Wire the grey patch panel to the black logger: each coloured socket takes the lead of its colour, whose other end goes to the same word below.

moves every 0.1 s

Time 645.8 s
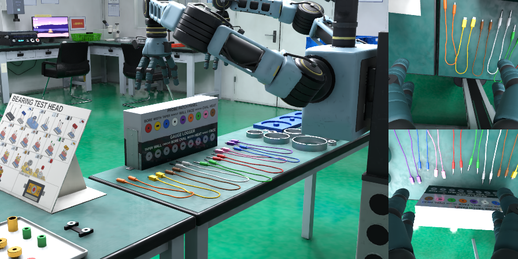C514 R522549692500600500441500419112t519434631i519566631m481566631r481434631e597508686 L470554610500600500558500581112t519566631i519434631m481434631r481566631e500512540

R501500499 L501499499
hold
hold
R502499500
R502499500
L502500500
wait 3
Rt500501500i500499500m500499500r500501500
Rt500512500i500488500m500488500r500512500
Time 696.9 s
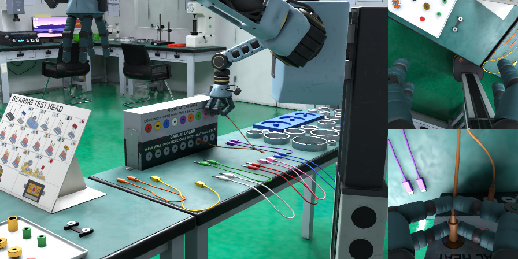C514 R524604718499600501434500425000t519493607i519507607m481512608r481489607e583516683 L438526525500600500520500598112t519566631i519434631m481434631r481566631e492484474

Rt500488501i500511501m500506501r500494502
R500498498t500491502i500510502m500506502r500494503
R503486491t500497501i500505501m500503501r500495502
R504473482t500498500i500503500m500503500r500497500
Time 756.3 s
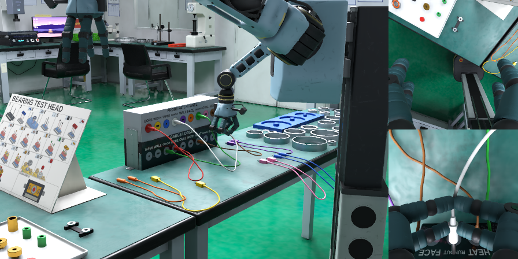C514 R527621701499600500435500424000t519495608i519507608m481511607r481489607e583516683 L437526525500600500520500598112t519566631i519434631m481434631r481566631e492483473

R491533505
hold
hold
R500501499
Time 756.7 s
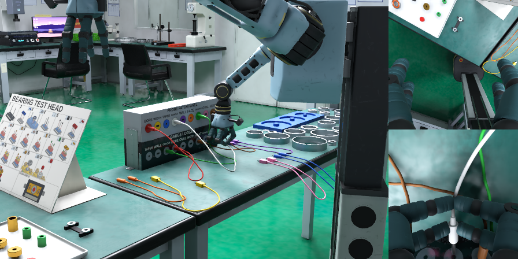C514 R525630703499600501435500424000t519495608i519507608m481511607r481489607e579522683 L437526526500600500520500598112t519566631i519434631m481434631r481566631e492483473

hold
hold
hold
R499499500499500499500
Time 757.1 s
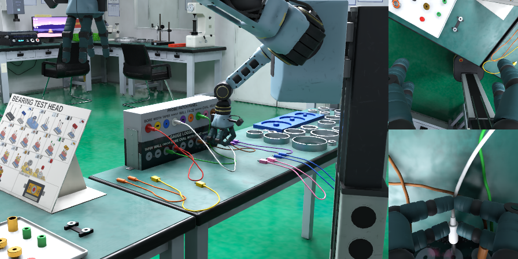C514 R525630703499600501435500424000t519495608i519507608m481511607r481489607e579523683 L438526525500600500520500598112t519566631i519434631m481434631r481566631e492483473

R497498502499501499500
R496498503499501499500
R495498504
R495499504
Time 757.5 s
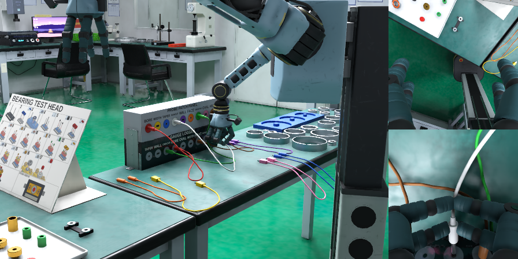C514 R523629704500600500434500425000t519495608i519506608m481511607r481489607e577524683 L437526525500600500520500598112t519566631i519434631m481434631r481566631e492483473

R495499504
R495499504
R495499504
R495499504
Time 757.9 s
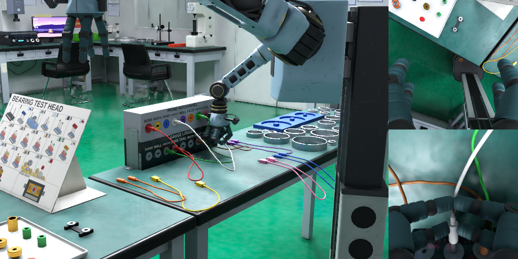C514 R521629706499600500434500425000t519495608i519506608m481511607r481489607e576525683 L438526525500600500520500598112t519566631i519434631m481434631r481566631e492483473

R495499504
R495499504
R495499504
R494500504
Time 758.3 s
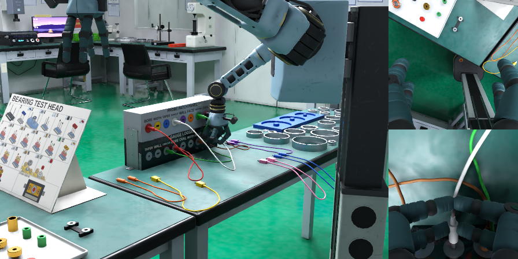C514 R520629707500600500434500425000t519495608i519506608m481511607r481489607e575526683 L438526525500600500520500598112t519566631i519434631m481434631r481566631e492483473

R494500505
R493500505
R493499506
R492499506
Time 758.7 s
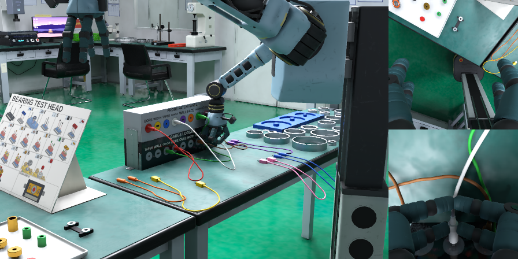C514 R519629708499600500434500425000t519495608i519506608m481511607r481489607e574527683 L438525525500600500520500598112t519566631i519434631m481434631r481566631e492483473

R491499507
R491500507
R492500507
R492500506
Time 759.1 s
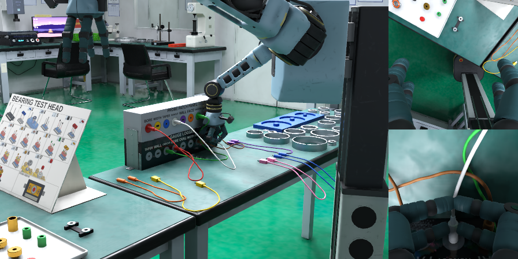C514 R517629710500600500434500425000t519495608i519506608m481511607r481489607e572529682 L438526525500600500520500598112t519566631i519434631m481434631r481566631e492483473

R492500507
R492500507
R499501501
hold
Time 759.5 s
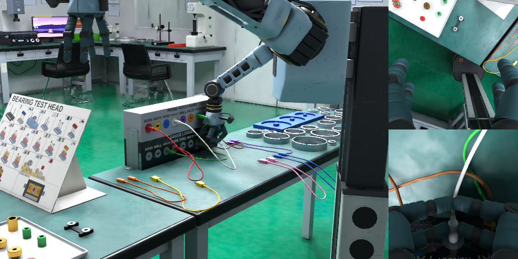C514 R517629710499600501434500425000t519495608i519506608m481511607r481489607e572529682 L438525525500600500520500598112t519566631i519434631m481434631r481566631e492483473

R499501501
hold
hold
hold
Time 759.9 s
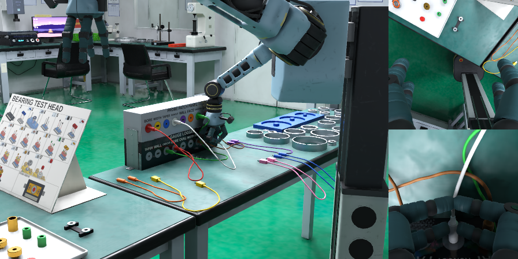C514 R517629710499600501434500425000t519495608i519506608m481511607r481489607e572528683 L438526525500600500520500598112t519566631i519434631m481434631r481566631e492483473

R498500501
Rt500508493i500487488m500487490r500513490
R499500501t500499497i500497495m500495496r500505496
R499500500t500491501i500507500m500504501r500497501
Rt500489502i500510502m500506502r500495502
R502499498t500489502i500511502m500506502r500495502
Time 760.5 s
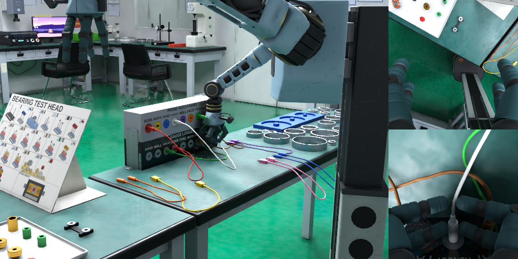C514 R516629710499600501434500425010t519486609i519513608m481515608r481485608e572528683 L437526525500600500520500598112t519566631i519434631m481434631r481566631e492483473

R513497489t500494501i500506501m500505502r500495502
R525489479t500495500i500506500m500508501r500492501
R529471476i500504500r500494500
R525452479m500503500r500497500
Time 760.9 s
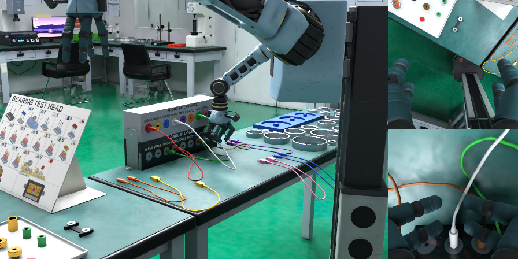C514 R523624704499600501434500425023t519480609i519520609m481522610r481479610e578522683 L438526526500600500520500598112t519566631i519434631m481434631r481566631e493483473

R516436486
R510430491499499499500m500498500r500501500
R512431489m500499499
R520441484
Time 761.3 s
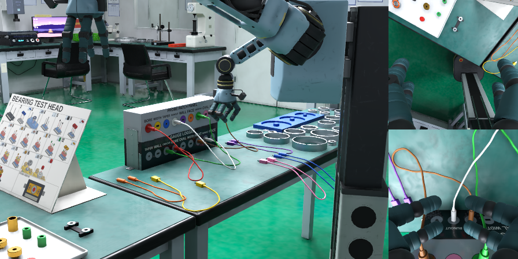C514 R527603701500600501435500424025t519480609i519520609m481521609r481479609e588508682 L437526525500600500520500598112t519566631i519434631m481434631r481566631e492483473

R532468474499499500500
R543498467
R548524462499498500500e518481489
R549537462e511489493
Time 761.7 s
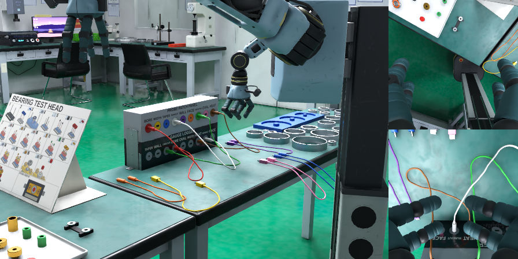C514 R540602691499600501436500423025t519480609i519520609m481521609r481479609e597498677 L438526525500600500520500598112t519566631i519434631m481434631r481566631e492483473

R548541462499498499500
R547542463
R546541463499499499500
R544539465
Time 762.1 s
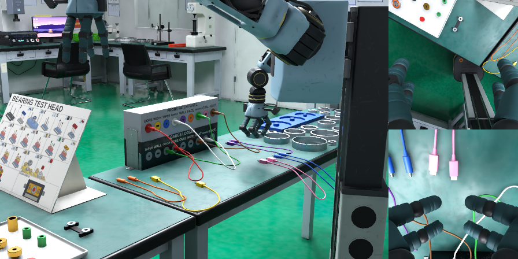C514 R555616679500600500437500422025t519480609i519520609m481521609r481479609e597497677 L437526525500600500520500598112t519566631i519434631m481434631r481566631e492483473

R538533470
R530527475
R519517484
hold
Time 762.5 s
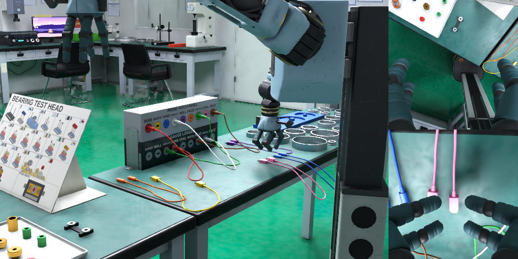C514 R565625671500600500437500422025t519480609i519520609m481521609r481479609e596500678 L438526525500600500520500598112t519566631i519434631m481434631r481566631e492483473

hold
hold
hold
R502507498
R502516496499499499500
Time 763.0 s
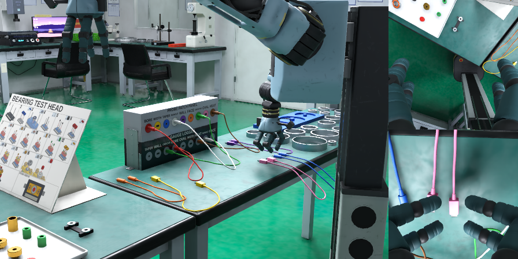C514 R565626671501600499437500422025t519480609i519520609m481521609r481479609e596501678 L438526525500600500520500598112t519566631i519434631m481434631r481566631e492483473

R502524494
R502526494499499498500
R502524496
R502520498
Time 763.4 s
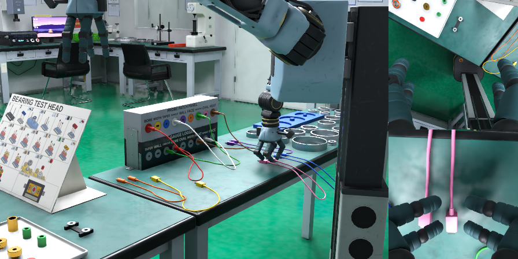C514 R566635669502600498438500422025t519480609i519520609m481521609r481479609e592508681 L437526525500600500520500598112t519566631i519434631m481434631r481566631e492483473

R501514499500500500500
R500508498
R499504497
R497501495
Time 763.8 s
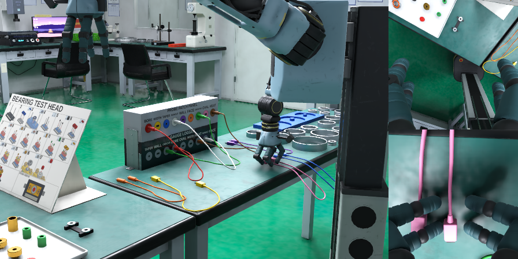C514 R565638669502600498438500422025t519480609i519520609m481521609r481480609e590512681 L438526525500600500520500598112t519566631i519434631m481434631r481566631e492483473

R496500494
R496500493t500505500i500495500m500495501r500505500
R497502495
R499504496t500505500i500495500m500495500r500505500
